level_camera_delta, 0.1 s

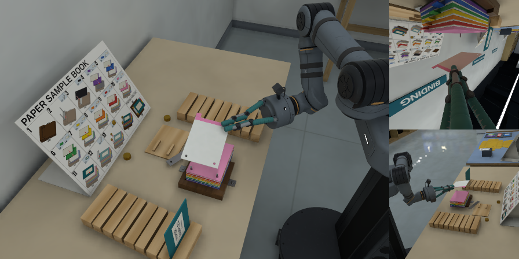R 89 667 661, -93 3 -37, 30 66 -69, 5. Base. Camera 832, 0 72 70, 100 0 0

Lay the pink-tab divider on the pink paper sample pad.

R517523508488507495495
